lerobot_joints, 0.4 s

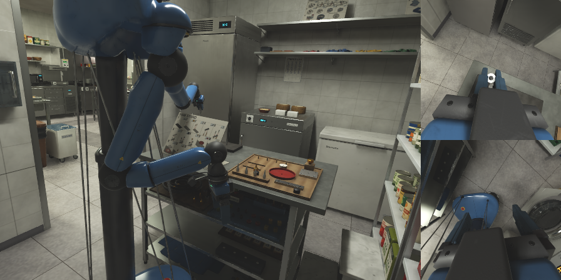R joints 0 -31 140 0 -100 -4, 268 -215 918, 15 0 -99, 8 -100 1, 94. L joints 73 55 55 10 -69 -10, 348 943 1126, 36 57 -74, 88 -48 5, 17. Torso joints 735. Base. Camera 74 -943 1383, 18 95 -26, 98 -18 5
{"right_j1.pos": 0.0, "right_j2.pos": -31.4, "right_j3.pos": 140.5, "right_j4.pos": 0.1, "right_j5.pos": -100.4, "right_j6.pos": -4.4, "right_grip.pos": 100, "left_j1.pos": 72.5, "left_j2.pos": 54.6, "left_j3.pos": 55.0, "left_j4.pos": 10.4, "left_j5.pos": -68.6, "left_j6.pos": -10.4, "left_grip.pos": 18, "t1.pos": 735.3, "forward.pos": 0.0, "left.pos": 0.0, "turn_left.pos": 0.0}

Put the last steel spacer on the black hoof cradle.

{"right_j1.pos": 0.0, "right_j2.pos": -31.4, "right_j3.pos": 140.5, "right_j4.pos": 0.1, "right_j5.pos": -100.4, "right_j6.pos": -4.3, "right_grip.pos": 100, "left_j1.pos": 72.7, "left_j2.pos": 54.4, "left_j3.pos": 54.6, "left_j4.pos": 10.6, "left_j5.pos": -67.9, "left_j6.pos": -10.7, "left_grip.pos": 0, "t1.pos": 735.3, "forward.pos": -0.1, "left.pos": 0.1, "turn_left.pos": 0.0}
